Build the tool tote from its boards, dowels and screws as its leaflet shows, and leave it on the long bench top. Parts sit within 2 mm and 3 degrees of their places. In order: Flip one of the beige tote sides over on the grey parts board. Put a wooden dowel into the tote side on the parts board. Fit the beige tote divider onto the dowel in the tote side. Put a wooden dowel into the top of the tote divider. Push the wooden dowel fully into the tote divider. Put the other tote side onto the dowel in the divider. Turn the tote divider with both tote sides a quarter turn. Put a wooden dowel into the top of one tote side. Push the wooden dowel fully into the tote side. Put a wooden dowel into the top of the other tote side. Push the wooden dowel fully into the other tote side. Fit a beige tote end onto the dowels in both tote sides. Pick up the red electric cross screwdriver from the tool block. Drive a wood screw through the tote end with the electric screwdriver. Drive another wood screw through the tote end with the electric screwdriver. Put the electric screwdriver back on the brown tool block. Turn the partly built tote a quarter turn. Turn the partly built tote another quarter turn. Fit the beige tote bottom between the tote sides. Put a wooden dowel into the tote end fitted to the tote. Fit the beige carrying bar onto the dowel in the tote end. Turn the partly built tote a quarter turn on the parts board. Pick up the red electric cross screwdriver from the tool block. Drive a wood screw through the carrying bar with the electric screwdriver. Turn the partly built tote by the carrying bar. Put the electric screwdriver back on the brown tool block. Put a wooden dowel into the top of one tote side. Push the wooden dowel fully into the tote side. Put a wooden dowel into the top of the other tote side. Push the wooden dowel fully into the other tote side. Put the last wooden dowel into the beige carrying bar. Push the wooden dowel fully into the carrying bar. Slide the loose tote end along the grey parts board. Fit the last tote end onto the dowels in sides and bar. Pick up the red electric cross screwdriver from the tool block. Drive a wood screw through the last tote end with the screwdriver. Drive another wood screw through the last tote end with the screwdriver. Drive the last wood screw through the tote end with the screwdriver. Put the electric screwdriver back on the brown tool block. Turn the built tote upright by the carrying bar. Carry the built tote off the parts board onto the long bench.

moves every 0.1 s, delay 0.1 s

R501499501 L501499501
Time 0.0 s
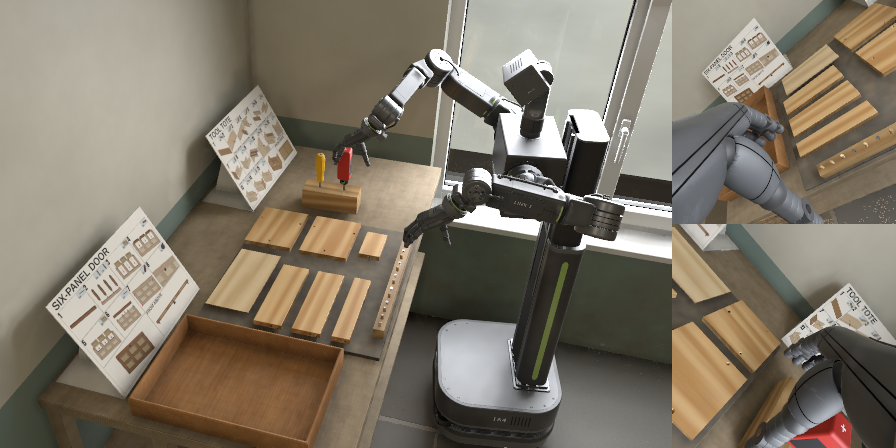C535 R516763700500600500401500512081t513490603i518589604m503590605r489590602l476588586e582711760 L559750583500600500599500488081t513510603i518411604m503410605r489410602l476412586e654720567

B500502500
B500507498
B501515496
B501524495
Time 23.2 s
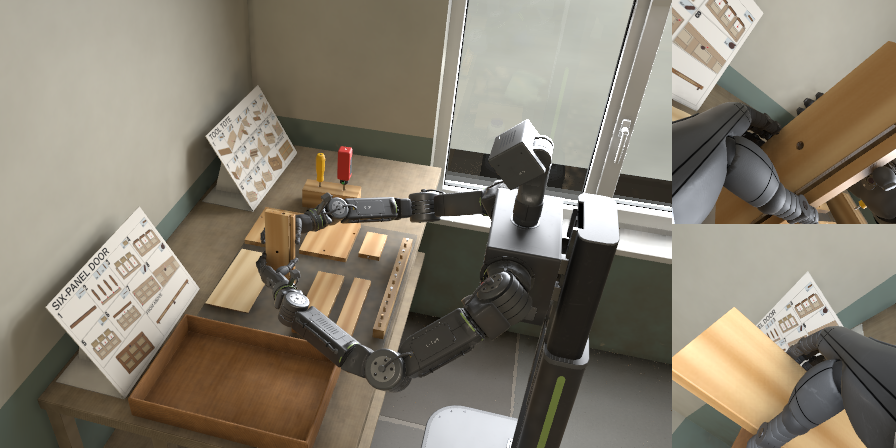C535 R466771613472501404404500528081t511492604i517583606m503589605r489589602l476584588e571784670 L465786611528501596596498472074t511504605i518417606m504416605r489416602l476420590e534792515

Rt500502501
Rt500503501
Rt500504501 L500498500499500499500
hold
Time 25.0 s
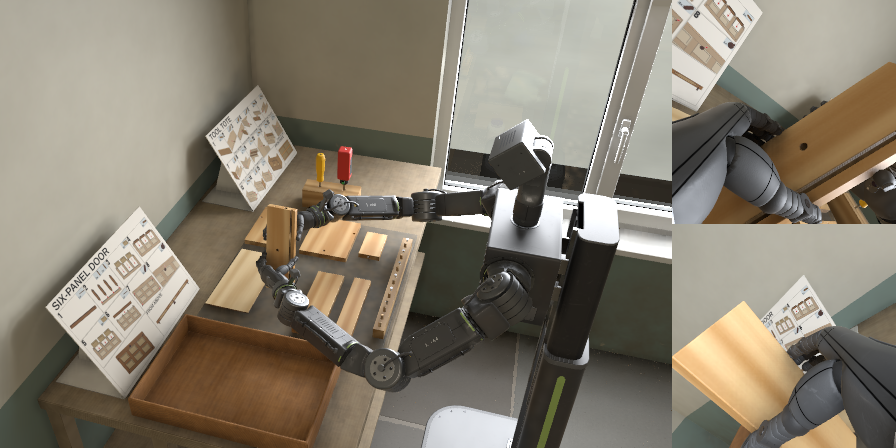C535 R468771619472501404404501528078t511496605i517584605m503589605r489589602l476584588e573785672 L465786611528502596596498472074t514504605i517417606m502417606r489416602l477420590e533791515

R519494558t500498500i500498501 L501499500t504440486m501519499
R520493562t501492498i501510498l500503498
R520492564t501491498i501512497
R520492565 Lt500441487m502519499r501510501
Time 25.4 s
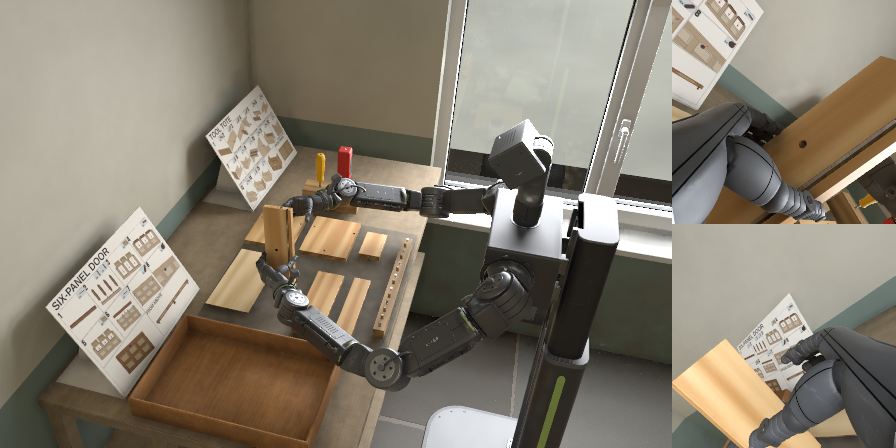C535 R474769639472501404404500528079t512495605i517583606m503589605r489589602l476586587e581786679 L465786611528501596596497472074t517503605i516416605m502417606r488417602l477420590e533791515

R520492563l500501500
R519493559t501499500l500500501 Lt498441487
R516494549t501499500r500501500l500501500
R512495536
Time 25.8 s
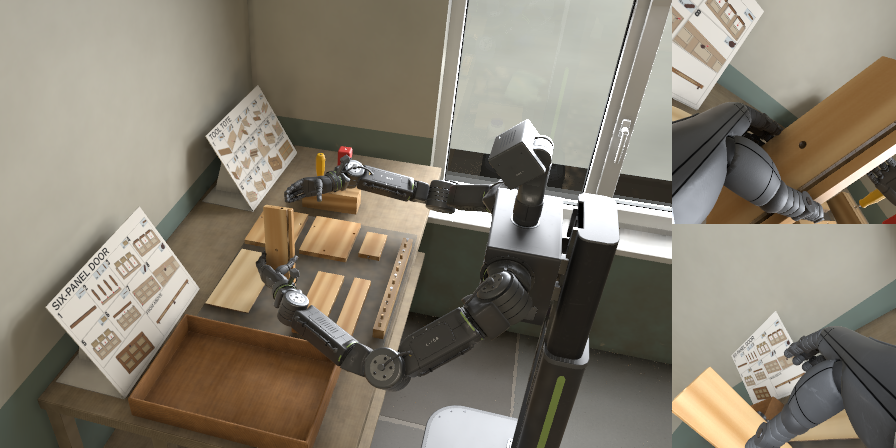C535 R480767660472501404404500528081t512490603i518589604m503589605r489589602l476587586e587785686 L465786611528502596596497472074t515503605i516416605m502417606r488417602l477420590e533791515

R508496522
R504497510 Lt500441487
hold
hold
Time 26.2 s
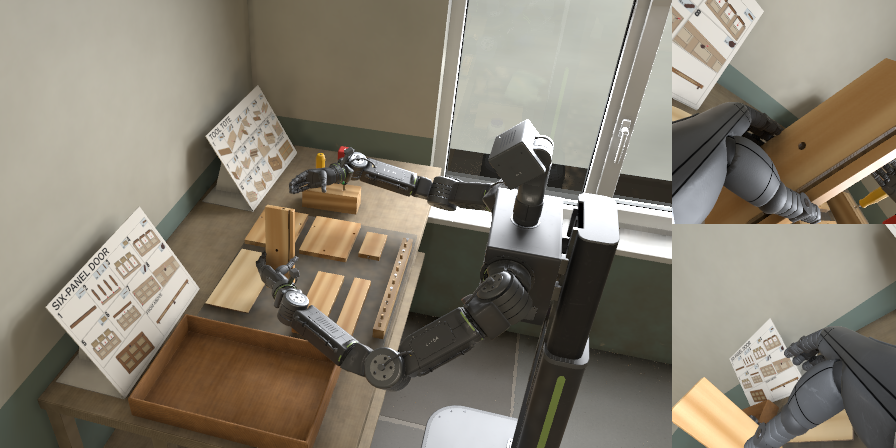C535 R483766668472501404404500528081t513489603i518589604m503589605r489590602l476588585e589783688 L465786611528502596596497472074t513503605i517416605m502416606r489416602l477420590e533791515

hold
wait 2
R501499498
hold
hold
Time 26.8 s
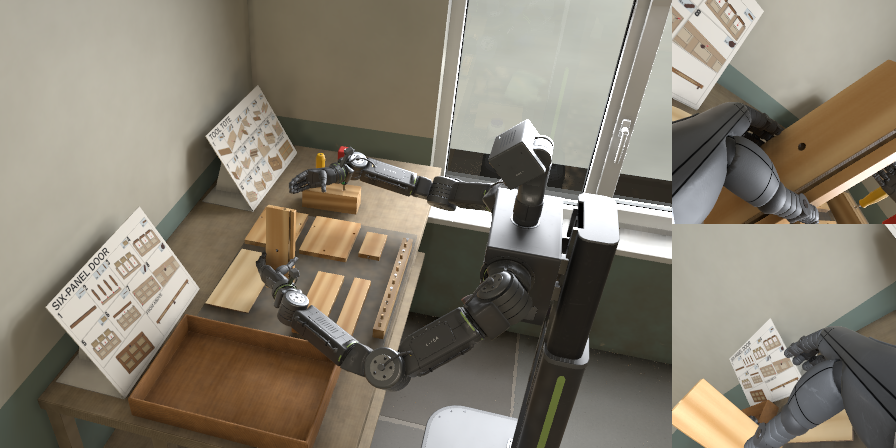C535 R482766668472501404404500528081t513489603i518589604m503589605r489590602l476588585e589783688 L465786611528502596596497472074t511503605i517416605m503416606r489416602l477420590e533791515

hold
R501499499502500500500 L501500498498500501500
R501499499505499500500 L501502498495500502500
R501498499511498499500 L501504497490500503500
R501497499515497499500 L501505497486500505500
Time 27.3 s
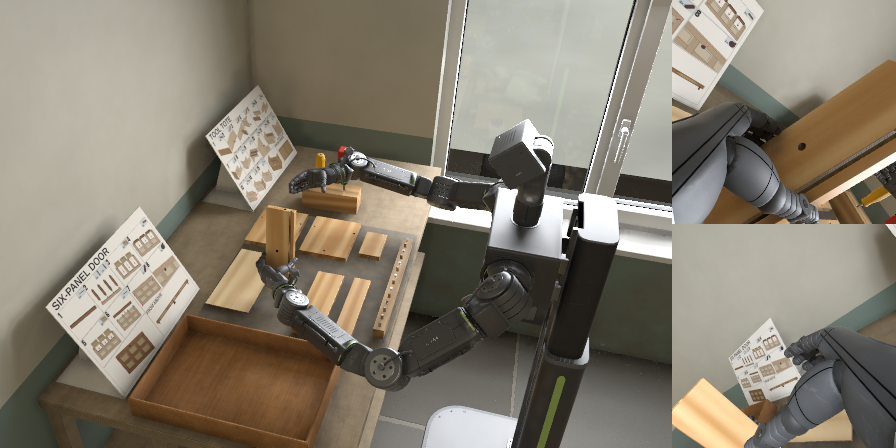C535 R482766668472502404404500528081t513489603i518589604m503589605r489590602l476588585e589783688 L465787611528504596596497472074t511503605i517416605m503416606r489416602l477420590e533791515

R501496499519497498500 L501507496482500506500
R501496500521497498500 L501508495480500507500
R501495499523496497500 L501507495479500507500
R500496499524496497500 L501506496479500507500
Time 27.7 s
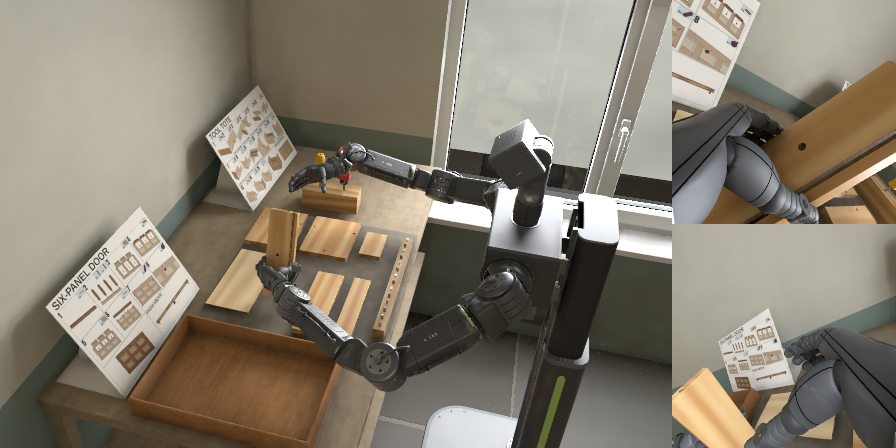C535 R482766668476522406403497524081t513489603i518589604m503589605r489590602l476588585e587777690 L465790610527524593596498473074t511503605i517416605m503416606r489416602l477420590e530783510

R500495499524496498500 L501505496478500506500
R501496499524496498500 L500505497478500506500
R501496498523496498500 L501505497478501506500
R501496498523496497500 L501505498478501507500
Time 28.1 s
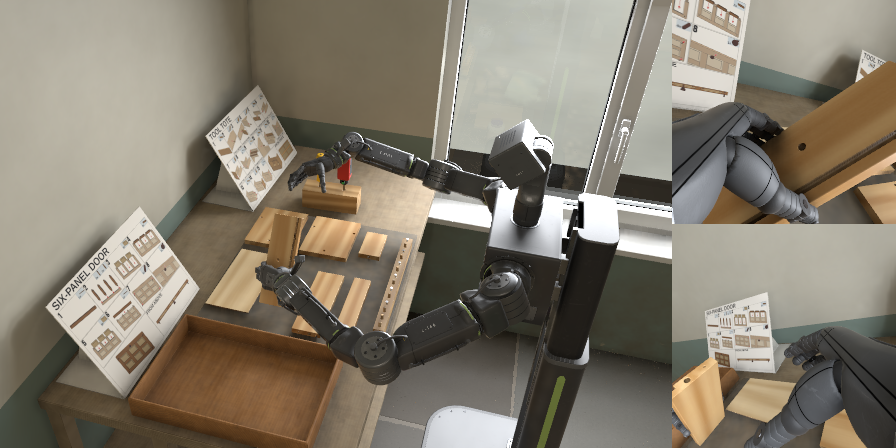C535 R482766668481548415402494518081t513489603i518589604m503589605r489590602l476588585e584769691 L465793608524548584596498473074t511503605i517416605m503416606r489416602l477420590e526773508

R500496497523496498500 L501506498478501507500e492477508
R501496497524496498500 L501507499479500507500
R501497497524496498500 L501509499479500506500
R501497497524496498500 L502511500479500506500
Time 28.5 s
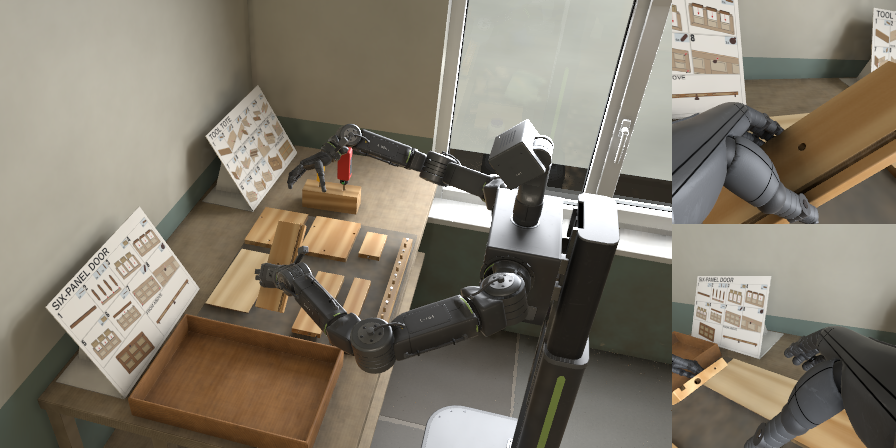C535 R482766668487570430401493511081t513489603i518589604m503589605r489590602l476588585e582762691 L464797607520570568596499473074t511503605i517417605m503416606r489416602l477420590e523765510

R501497497523496498500 L502513500478500506500
R501497497523496497500 L502514500478500507500
R501497497523496497500 L502515501478500507500
R500497496523496498500e490479494 L502516501478500507500t504441487r501513502
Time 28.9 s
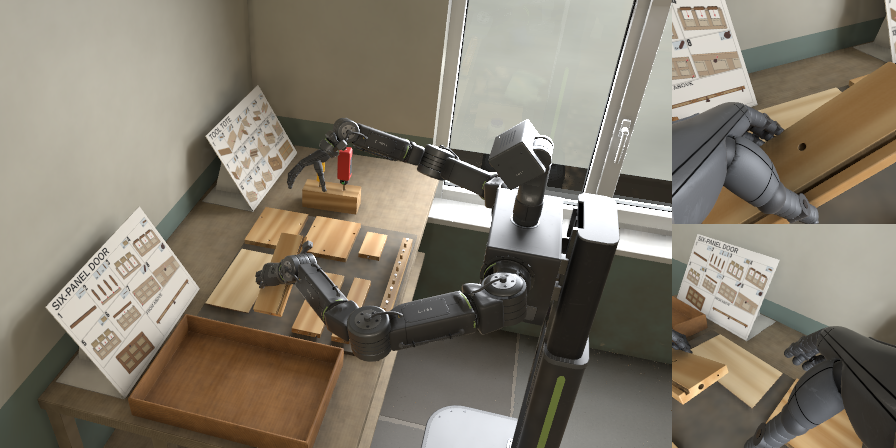C535 R482766668491586449400493505081t513489603i518589604m503589605r489590602l476588585e579756690 L464801607515585551596499473074t511503605i517417605m503416606r489416602l477420590e521761515

R501498496524496498500e493477496 L502516501479500506500
R501498496523496498500e494474495 L502516502479501506500
R501498497522497498500e496476495 L503517502479501506500r501511501
R501498497520497498500e495477494 L502517502480501506500
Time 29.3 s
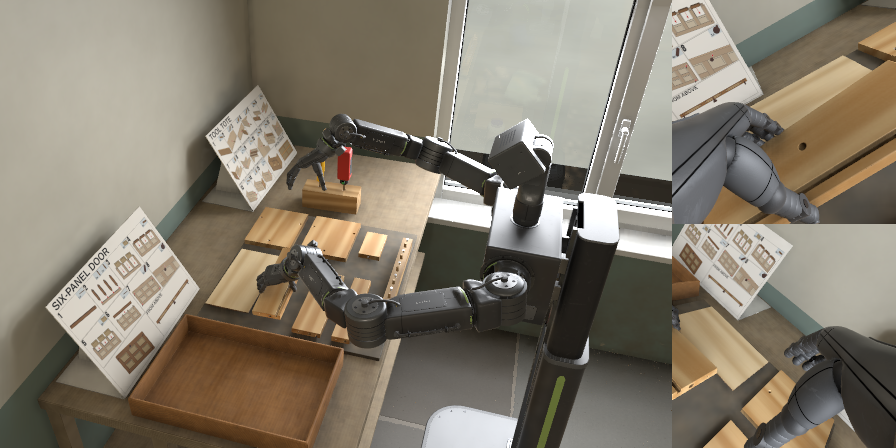C535 R482765668497597478400496499081t513489603i518589604m503589605r489590602l476588585e577749689 L464808607507597525596500473074t512503605i517416605m503416606r489416603l477420590e520758523

R501499498516498498500 L502518501484500505500
R501499498511498499500e495486495 L502519501488500504500
L502518500
L502516500
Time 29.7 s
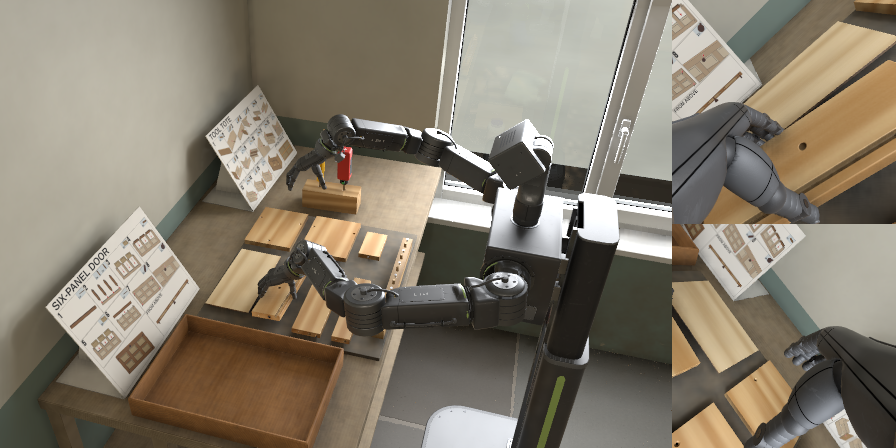C535 R482765668500600498400499495081t513489603i518589604m503589605r489590602l476588585e576742688 L464815607501600504596500472074t512503605i517416605m503416606r489416603l477420590e520758530

R502499499501500500500 L501510499499500501500
L501506499
hold
hold
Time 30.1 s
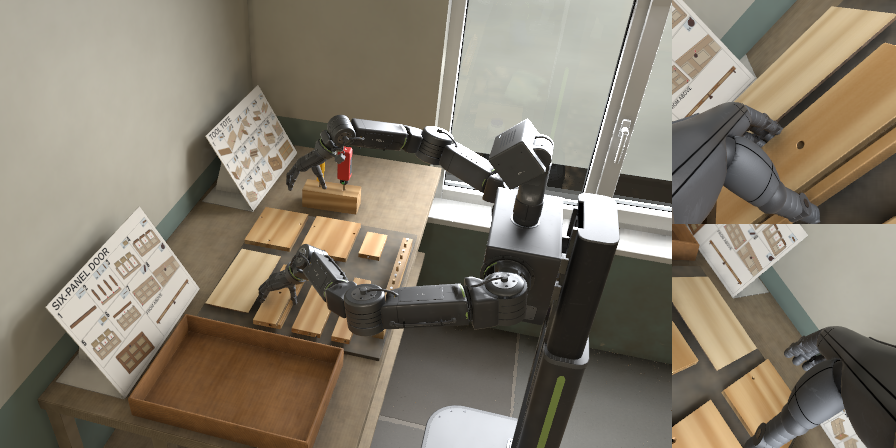C535 R482765668499600500400499495081t513489603i518589604m503589605r489590602l476588585e576741688 L464820607499600501596501472074t512503605i517416605m503416606r489416603l477420590e520760532

hold
hold
hold
Lt501452494i500528501m501516499r500509501
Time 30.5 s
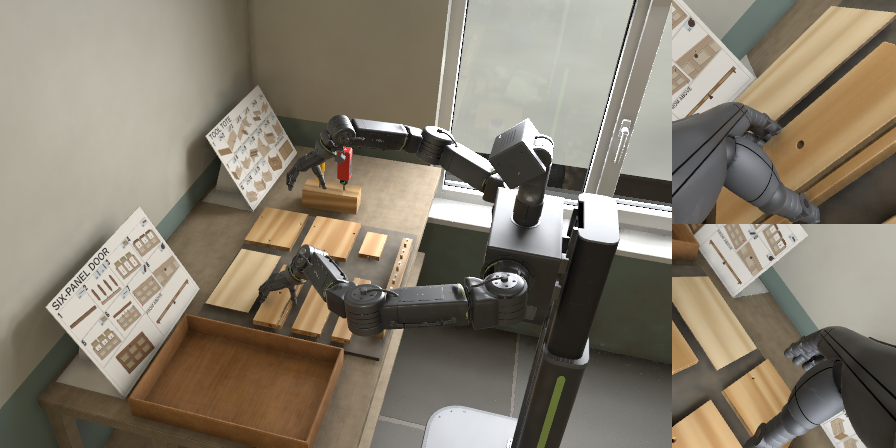C535 R482765668499600500400499495081t513489603i518589604m503589605r489590602l476588585e576741688 L464820607499600501596501472074t512503605i517416605m503416606r489416603l477420590e520761532

Lt500481501i500511502m500506500r500503501
Lt500501500i500499500m500499500r500499500
Lt500501500i500499500m500499500r500499500l500499499
Lt500501500i500499500m500498500r500498500l500498499
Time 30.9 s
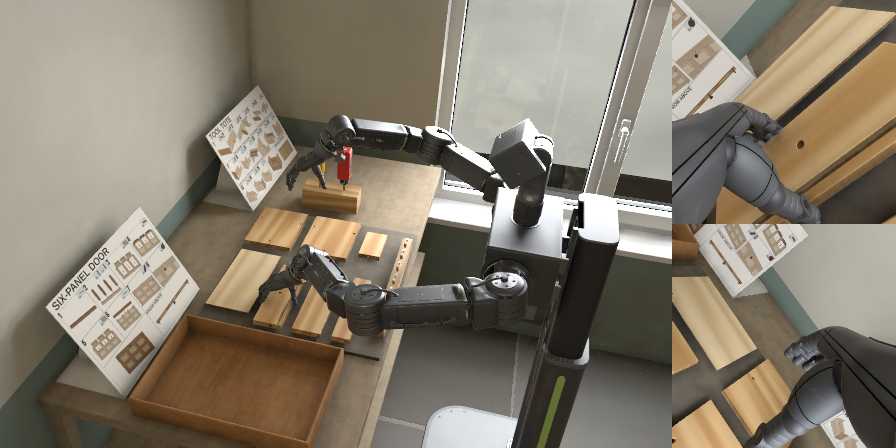C535 R482765668499600500400499495081t513489603i518589604m503589605r489590602l476588585e576741688 L464820607499600501596501472077t513504605i517415605m503415606r489415603l477420590e520761532

Lt500501500i500499500m500498500r500498500l500497499
Lt500502499i500498499m500498500r500497500l499495498
hold
Lt500501500r500499500l500498499
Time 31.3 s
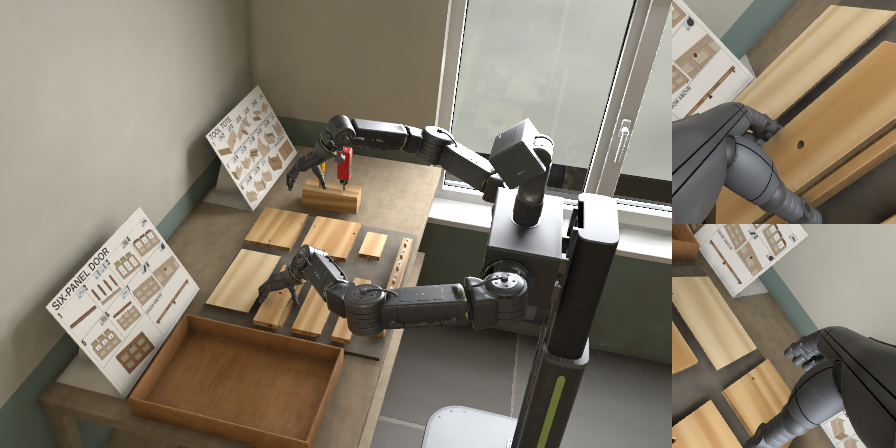C535 R482765668499600500400499495081t513489603i518589604m503589605r489590602l476588585e576741688 L464820607499600501596501472081t513507604i517412605m503413606r489412603l477418589e520761532

Lt500502500i500499500m500499500l500496498
Lr501500500l500496498
Lt500501500m500499500r501499500
Lt500501500
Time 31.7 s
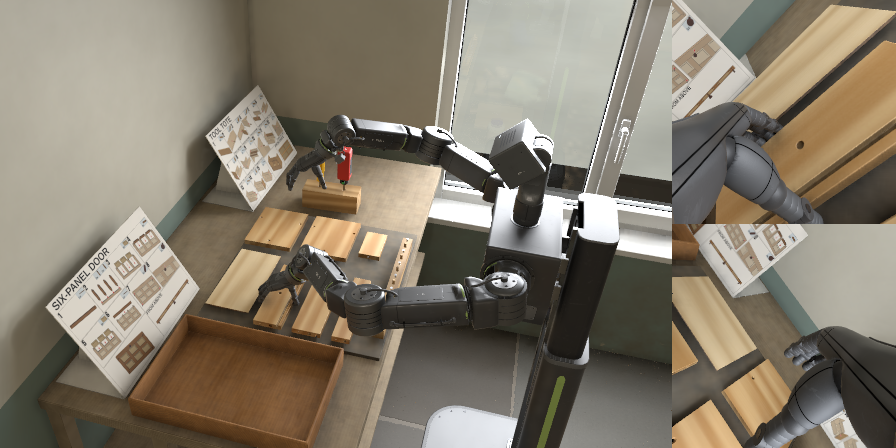C535 R482765668499600500400499495081t513489603i518589604m503589605r489590602l476588585e576741688 L464820607499600501596501472081t512509604i517411604m503412606r489411603l476414587e520761532

L501496499
L501493499i501500500
L501485499m501499500
L501479500e498487501
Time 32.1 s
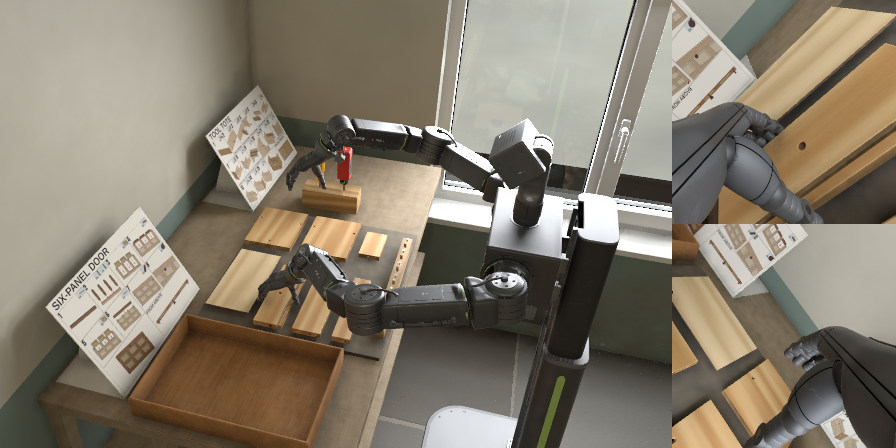C535 R482765668499600500400499495081t513489603i518589604m503589605r489590602l476588585e576741688 L464819607499600501596501472081t512510603i518411604m503411606r490410602l476412586e520760532

L500474500
L501474500
L501478499
L501483499
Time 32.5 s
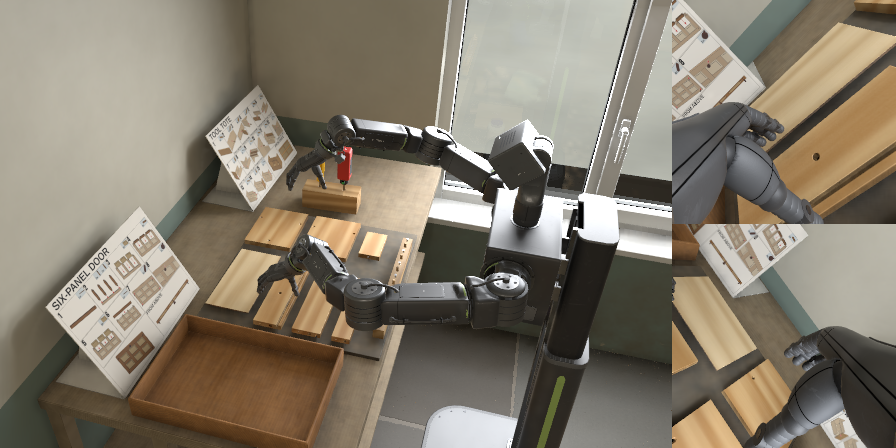C535 R482765668499600500400499495081t513489603i518589604m503589605r489590602l476588585e576741687 L464811607499600501596501472081t512510603i518411604m504410606r490410603l476412586e519756531

hold
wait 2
L501499499
hold
hold
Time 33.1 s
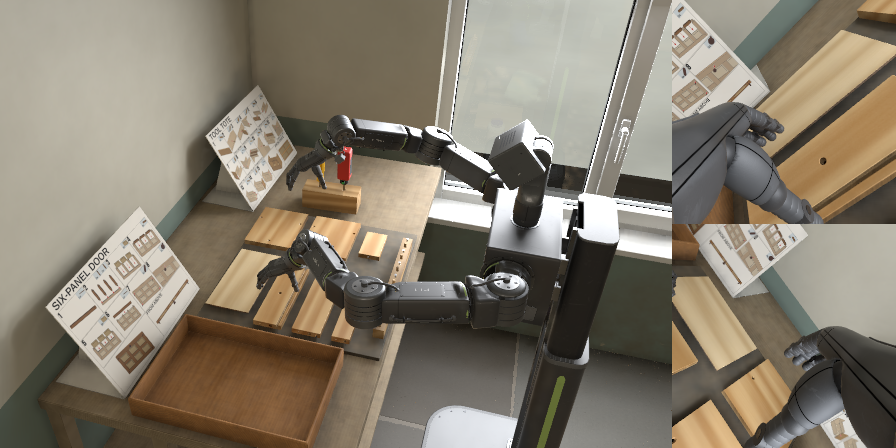C535 R482765668499600500400499495081t513489603i518589604m503589605r489590602l476588585e576741687 L464808607499600501596501472081t512510603i518411604m504410606r490410603l476412586e519754531

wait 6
L501498499
L501492499
L501483499
L501472499
L501464499
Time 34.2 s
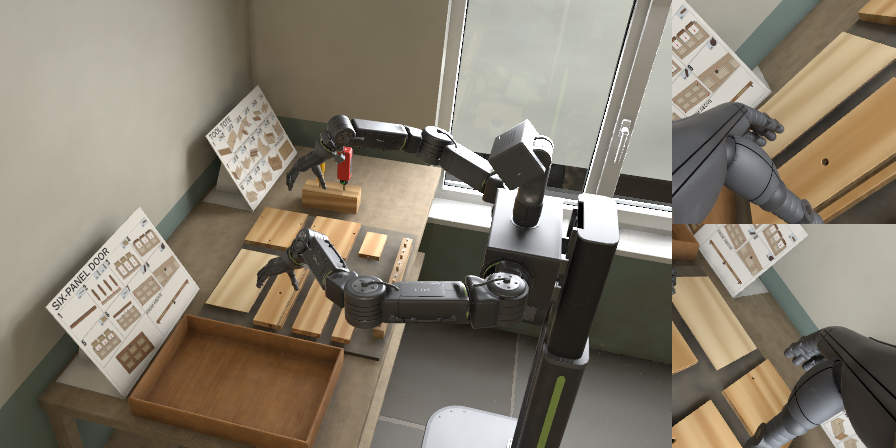C535 R482765668499600500400499495081t513489603i518589604m503589605r489590602l476588585e576741688 L464806607499600501596501472081t512510603i518411604m504410606r490410603l476412586e519753531

L501465499
L501471499
L501483499
hold
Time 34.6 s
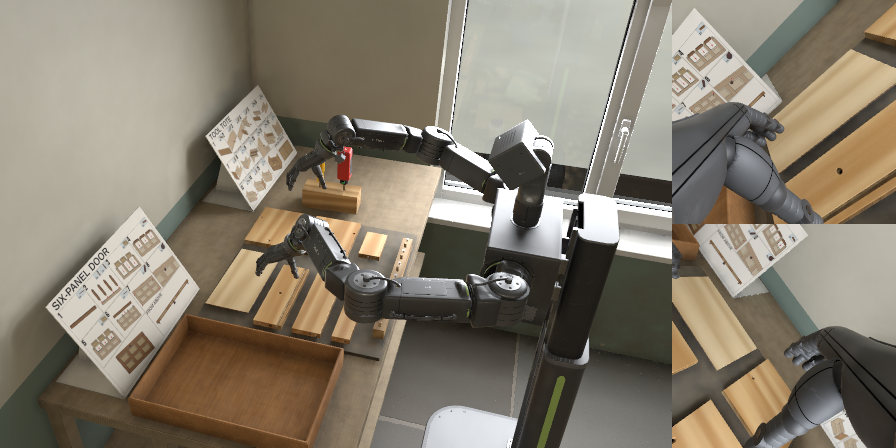C535 R482765668499600500400499495081t513489603i518589604m503589605r489590602l476588585e576741688 L464794607499600501596501472081t512510603i518411604m504410606r490410603l476412586e519748530

hold
hold
hold
hold
L501500499
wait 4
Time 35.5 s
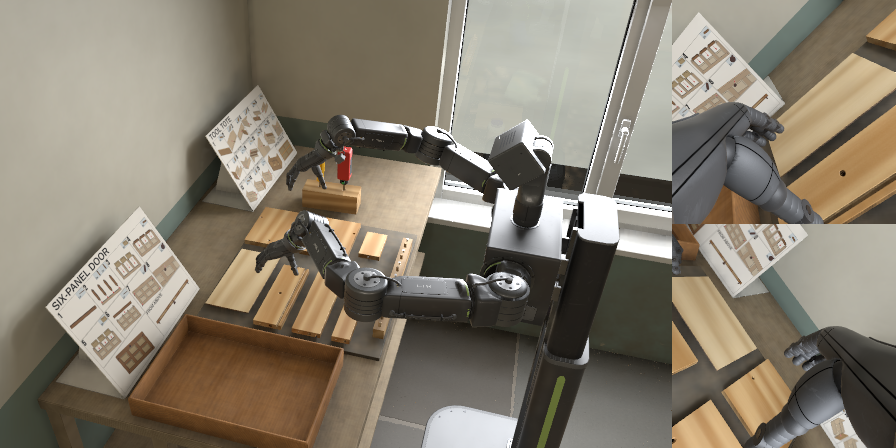C535 R482765668499600500400499495081t513489603i518589604m503589605r489590602l476588585e576741687 L464793607499600501596501472081t512510603i518411604m504410606r490410603l476412586e519747530

hold
B498506500
B495516500
B491530500
B488542500
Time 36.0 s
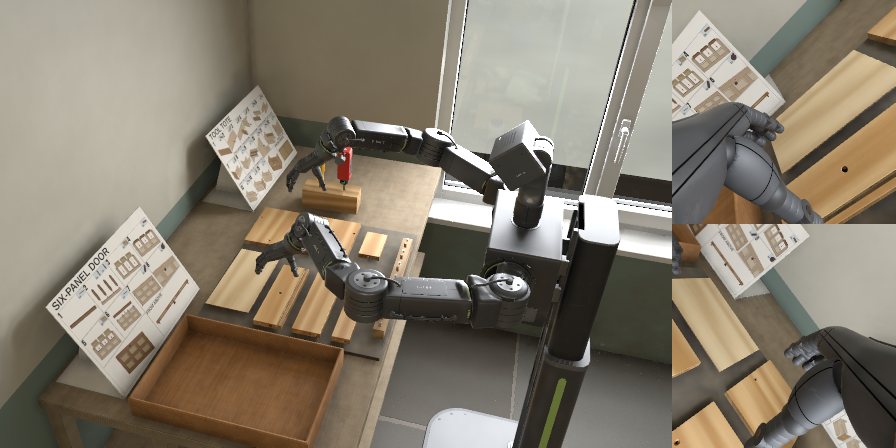C535 R482766666499600499400499495081t513489603i518589604m503589605r489590602l476588585e576741685 L464793604499600500596501472081t512510603i518411604m504410606r490410603l476412586e519747527

B485552500
B483559500
B482563500
B481564499
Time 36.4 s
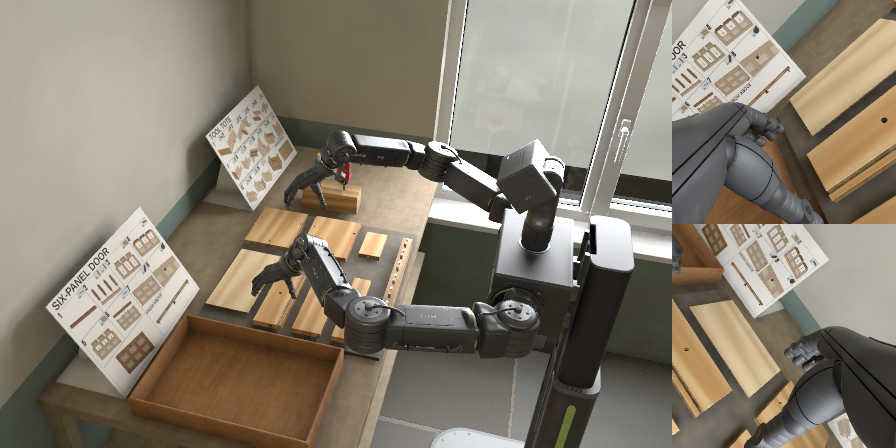C535 R482765641499600500400499495081t513489603i518589604m503589605r489590602l476588585e576741664 L464793580499600501596501472081t512510603i518411604m504410606r490410603l476412586e519747506

B482563499
B483558500
B485551500
B488541500
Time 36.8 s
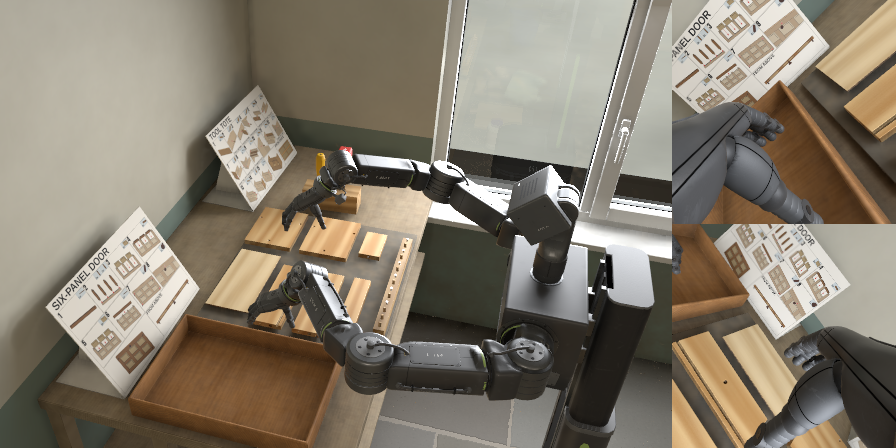C535 R482765615499600500400499495081t513489603i518589604m503589605r489590602l476588585e576741638 L464793554499600501596501472081t512510603i518411604m504410606r490410603l476412586e519747480

B492529500
B495516500
hold
hold
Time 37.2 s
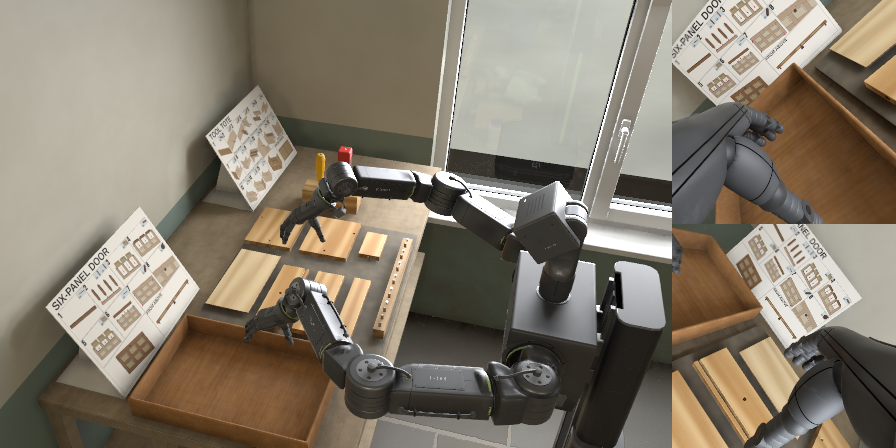C535 R482765604500600500400500495081t513489603i518589604m503589605r489590602l476588585e576741624 L463793542499600501596501472081t512510603i518411604m504410606r490410603l476412586e519747467

hold
hold
hold
hold
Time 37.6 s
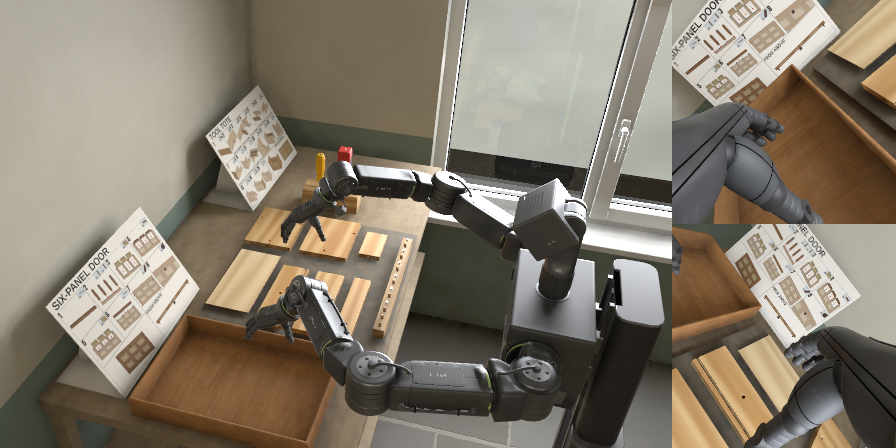C535 R482766605499600500400499495081t513489603i518589604m503589605r489590602l476588585e576741624 L464793544499600501596501472081t512510603i518411604m504410606r490410603l476412586e519747467

hold
hold
hold
hold
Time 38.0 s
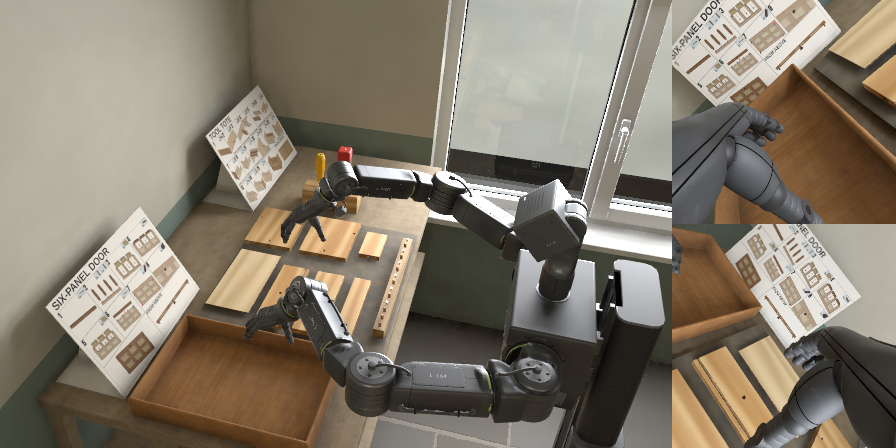C535 R482765605499600500400499495081t513489603i518589604m503589605r489590602l476588585e576741624 L464793543499600501596501472081t512510603i518411604m504410606r490410603l476412586e519747466

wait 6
Rm500498500
Ri498500500m500484498r500490501l500497502
Ri497500500m501460486r501465495l502477506
Ri496500500m502453466r502447473l505453496
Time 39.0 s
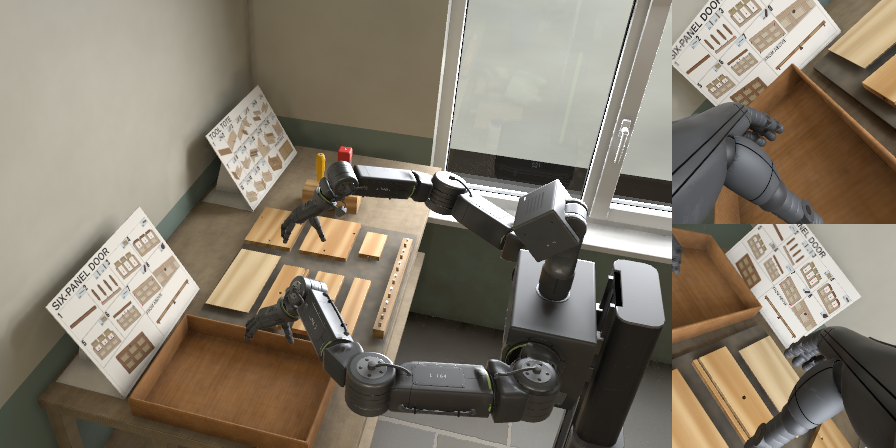C535 R482765605499600500400499495081t513489603i517589604m503584605r489588603l476588586e576741624 L464793543499600501596501472081t512510603i518411604m504410606r490410603l476412586e519747466

Ri497500500m502467462r502457458l506450471
Rm501487473r502480463l504470462
Rl501492471
Rl500500490
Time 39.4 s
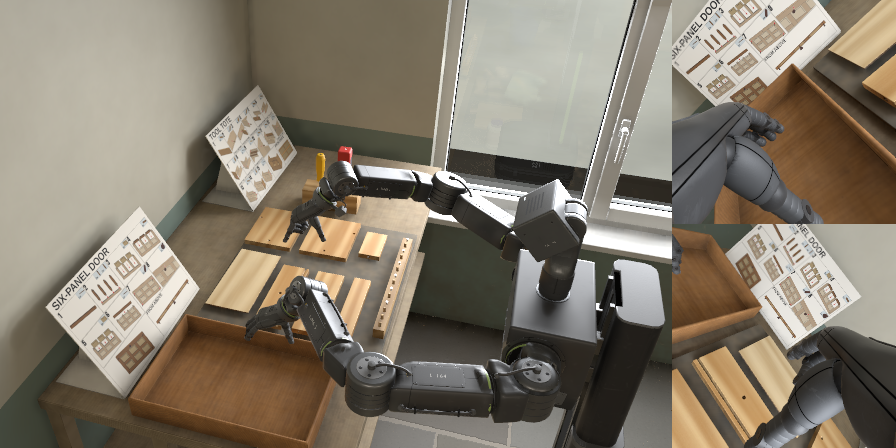C535 R482765605499600500400499495061t513489603i513589604m505537566r491533564l482532563e576741624 L464793543499600501596501472081t512510603i518411604m504410606r490410603l476412586e519747466

Rr500501496l500500496
Rl500501497
Rr500500498l501500498
Rr500500499l500500499
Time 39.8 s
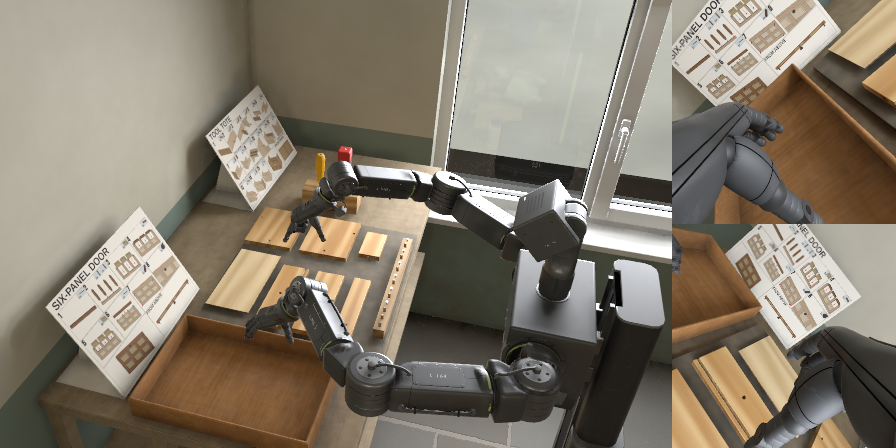C535 R482765605499600500400499495061t513489603i513589604m505536563r492534556l482533551e576741624 L464793543499600501596501472081t512510603i518411604m504410606r490410603l476412586e519747466

Rt500502501i500498501
R506502499500501500500t500507501i500493501
R513506499500502500500t500512501i500489501
R525513499500504500500t500512501i500488501
R536519499500506500500i500487500
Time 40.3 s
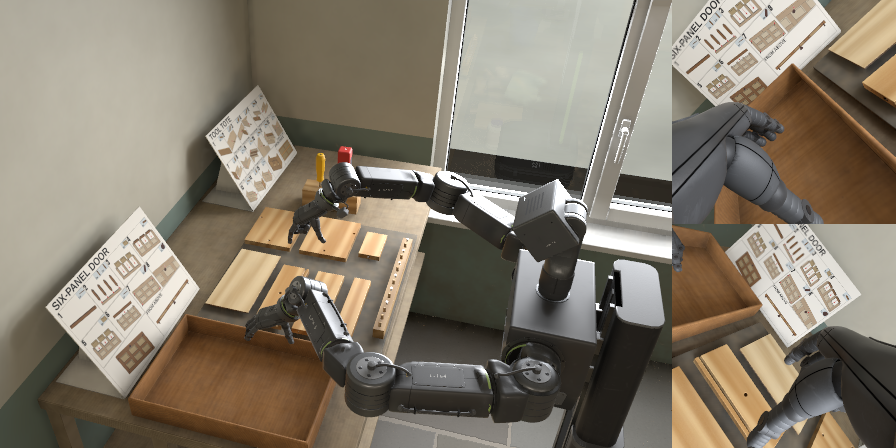C535 R484767605499600500400499496048t513497604i513579605m505536563r492534556l482532550e577741625 L464793543499600501596501472081t512510603i518411604m504410606r490410603l476412586e519747466

R546525500500507500500t500504499i500488500
R553528500500508500500t500503498i500489500
R557531499500509499500t499508499i499488500
R558531499500510499500t500510500i500489500
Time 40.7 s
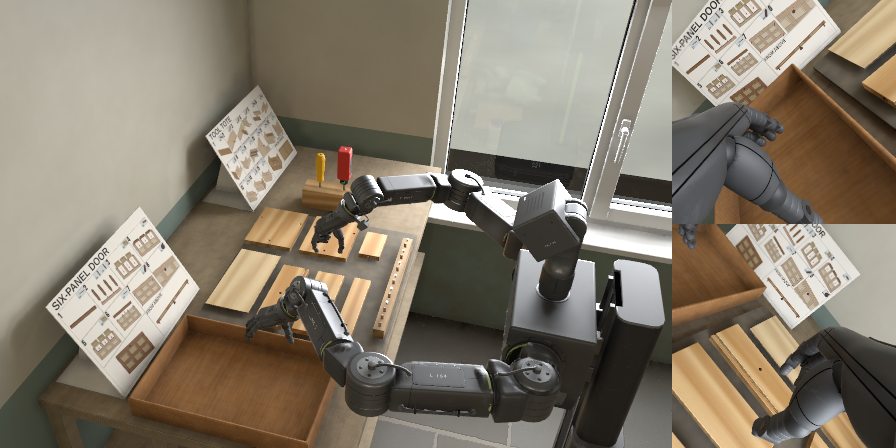C535 R499775605499600501400499505032t513506605i513565605m505536563r492534556l482532550e589745633 L464793543499600501596501472081t512510603i518411604m504410606r490410603l476412586e519747466

R559532499499510499500t500511500i500494500
R558532499500509499500t500511500i500497500
R559532499500509499500t500506500i500497500
R558532499500509499500t501516496i503481494m500500498r500500499l501501499
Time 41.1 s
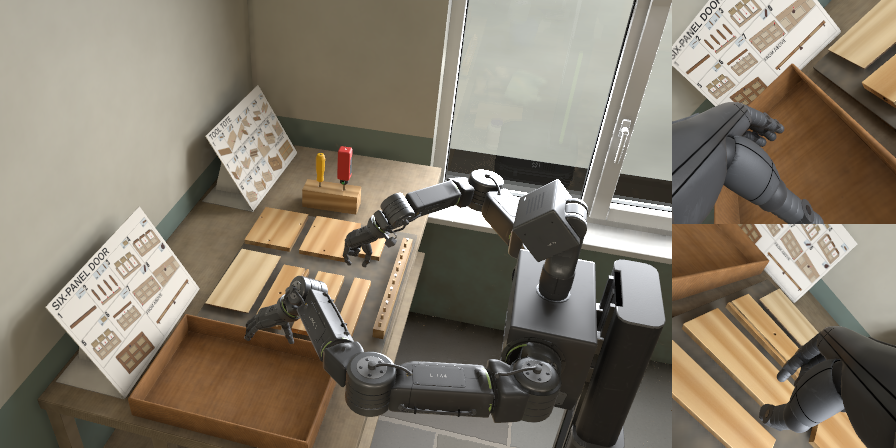C535 R519786605499600501401499516015t513518605i513557606m505536563r492534556l482532550e605750640 L464793543499600501596501472081t512510603i518411604m504410606r490410603l476412586e519747467

R553532499499509499500t500502500i500499500m500501500r499500500l501500500
R546532499499508499500t500501501r500500501
R534531499500506499500m500500501r500500501
R523529499
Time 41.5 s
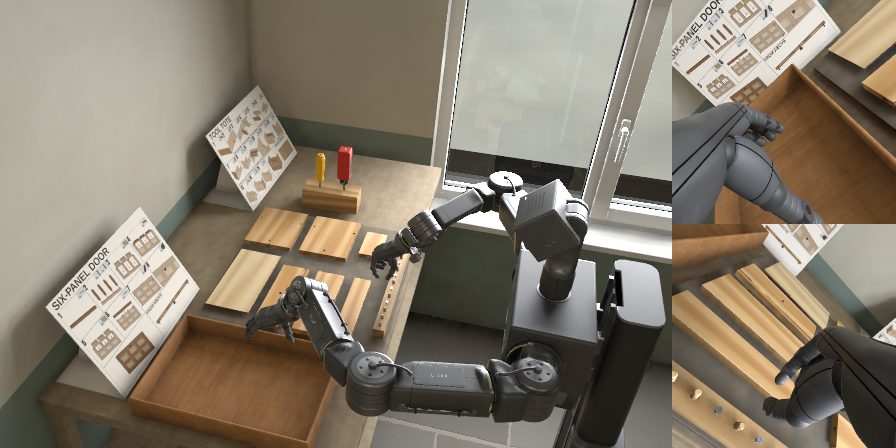C535 R535796605499600500403499526008t513524604i514552605m505537562r491534556l482533550e620752643 L464793543499600501596501472081t512510603i518411604m504410606r490410603l476412586e519747467

R512524499
R506518499500501499500
R502510498
hold
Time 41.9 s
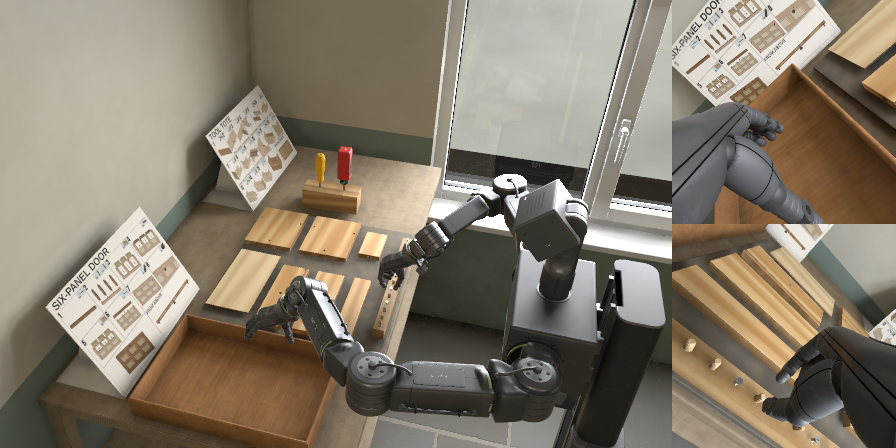C535 R541806605500600500404500529010t513523605i513555606m505537563r492534556l482532550e625754643 L464793543499600501596501472081t512510603i518411604m504410606r490410603l476412586e519747467

hold
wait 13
R501501499
R501503500
R501506500
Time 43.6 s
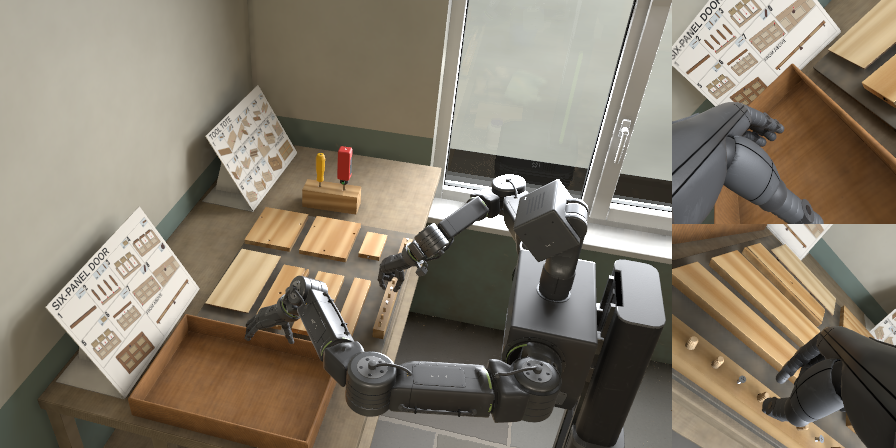C535 R541807604500600500404500529010t513523605i513555606m505537563r492534556l482532550e624755643 L464793543499600501596501472081t512510603i518411604m504410606r490410603l476412586e519747467

R501509500
R500511499
R500511499
R500508499
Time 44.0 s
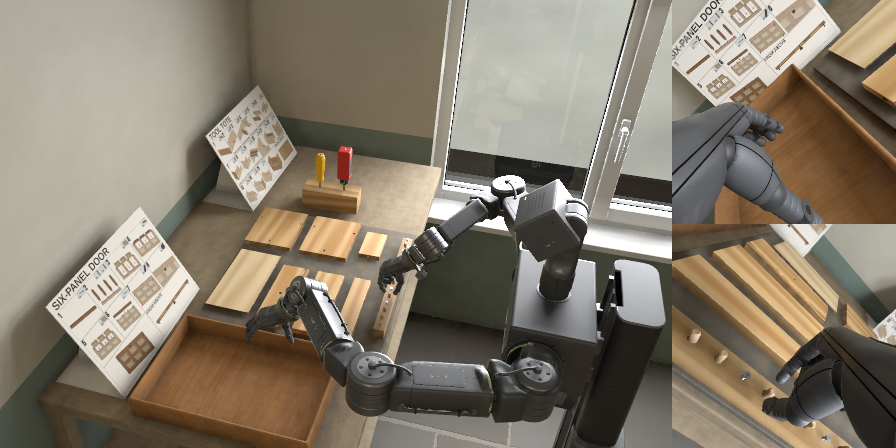C535 R541810605500600500404500529010t513523605i513555606m505537563r492534556l482532550e624756643 L464793543499600501596501472081t512510603i518411604m504410606r490410603l476412586e519747467

R501506499
hold
R501501499
hold
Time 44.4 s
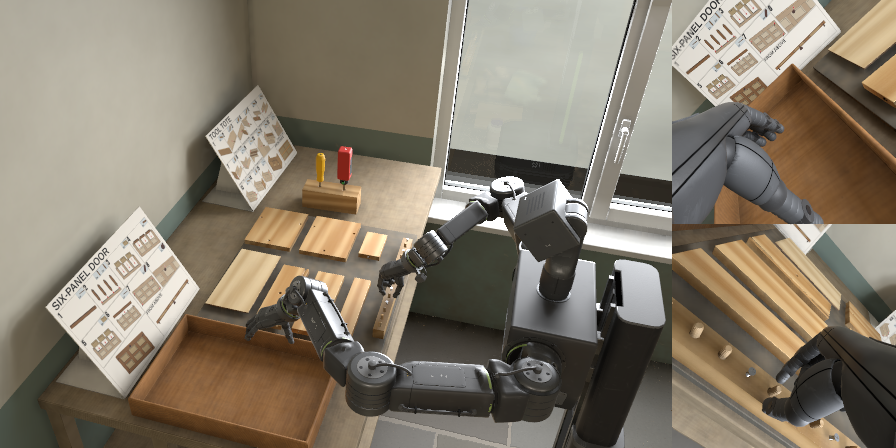C535 R541812605500600500404500529010t513523605i513555606m505537563r492534556l482532550e624757643 L464793543499600501596501472081t512510603i518411604m504410606r490410603l476412586e519747467

Rt500505500i500497500
Rt499507500i500494500
Rt499507500i500494500
Rt500507500i501494500
Rt500507500i501494500
